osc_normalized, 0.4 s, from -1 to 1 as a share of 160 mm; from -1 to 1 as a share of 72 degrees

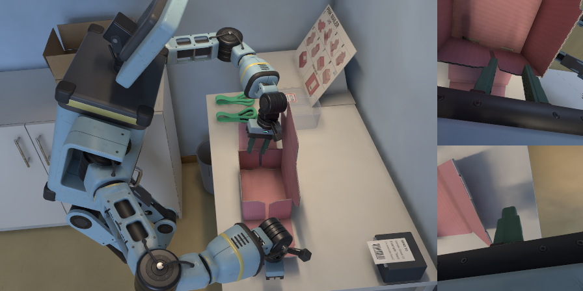R 495 -356 61, 1 10 -100, 7 -99 -10, 0. L 459 100 107, -26 -6 -97, -95 -17 26, 40. Base. Camera 429 -1000 1172, -7 72 -69, 100 4 -5

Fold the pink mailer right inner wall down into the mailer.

[0.008, 0.205, -0.186, 0.092, 0.007, 0.006, 0.96, 0.000, 0.000, 0.000, 0.000, 0.000, 0.000, 0.26, 0.000, 0.000, 0.000]
